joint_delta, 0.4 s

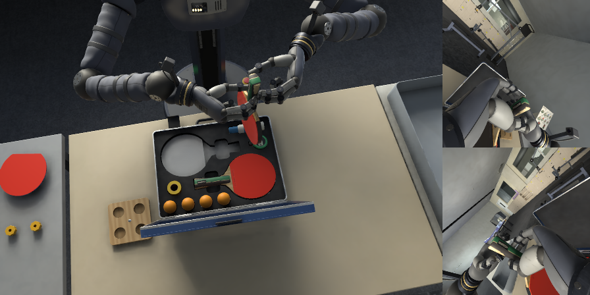R joints 66 30 -49 105 79 -34 86, 544 61 381, -21 98 -4, 98 21 -1, 23, tips 14 26 124, 23 64 125, 6 64 125, -10 42 56, -22 41 51. L joints 66 54 -43 124 53 -39 123, 538 80 420, 20 -98 -3, -98 -20 0, 47, tips 15 -16 124, 24 -78 126, 6 -77 125, -10 -41 64, -22 -40 57. Torso joints 623. Base. Camera 985 -53 1138, -39 3 -92, 13 99 -2

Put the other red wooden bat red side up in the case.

R498505502503505500497485t504530489i499486496m500486494r500499500l500500500 L470645511521663581380501t500501500i500499500m500500500r500500502l501501502 B500500500
